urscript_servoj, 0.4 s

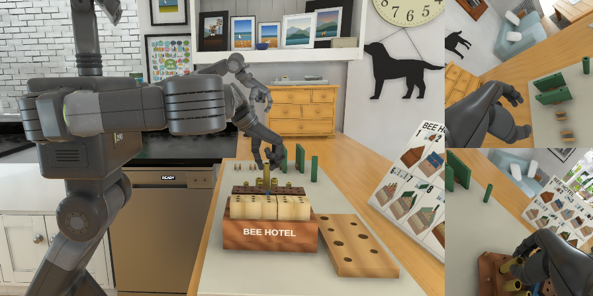R joints 95 20 -94 106 -122 74 -100, 467 39 154, 0 7 -100, 97 23 2, 11, tips 16 33 125, 21 59 127, 4 59 125, -10 40 66, -21 39 60. L joints 113 79 -94 96 74 -78 36, 470 498 265, 1 0 -100, -94 -34 0, 44, tips 15 -17 125, 24 -76 126, 6 -76 125, -10 -40 67, -21 -39 60. Torso joints 375. Base. Camera 408 -805 404, -8 97 -23, 100 7 -2
servoj([1.6627, 0.3448, -1.6336, 1.8469, -2.1366, 1.2895, -1.7407]) # right
rq_move(225) # right
set_thumb([0.016, 0.033, 0.125]) # right
set_index([0.021, 0.059, 0.127]) # right
set_middle([0.004, 0.059, 0.125]) # right
set_ring([-0.010, 0.040, 0.066]) # right
set_little([-0.021, 0.039, 0.060]) # right
servoj([1.9769, 1.3861, -1.6392, 1.6748, 1.2988, -1.3580, 0.6270]) # left
rq_move(138) # left
set_thumb([0.015, -0.017, 0.125]) # left
set_index([0.024, -0.076, 0.126]) # left
set_middle([0.006, -0.076, 0.125]) # left
set_ring([-0.010, -0.040, 0.067]) # left
set_little([-0.021, -0.039, 0.060]) # left
set_torso([0.375])
set_base([0.000, 0.000, 0.0000])

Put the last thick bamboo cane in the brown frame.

servoj([1.6564, 0.3465, -1.6388, 1.8492, -2.1454, 1.2860, -1.7365]) # right
rq_move(255) # right
set_thumb([0.017, 0.048, 0.119]) # right
set_index([0.020, 0.050, 0.124]) # right
set_middle([0.004, 0.053, 0.122]) # right
set_ring([-0.009, 0.040, 0.066]) # right
set_little([-0.022, 0.039, 0.060]) # right
set_index([0.023, -0.076, 0.126]) # left
set_middle([0.006, -0.077, 0.126]) # left
set_little([-0.022, -0.039, 0.060]) # left
set_base([0.000, 0.000, -0.0001])
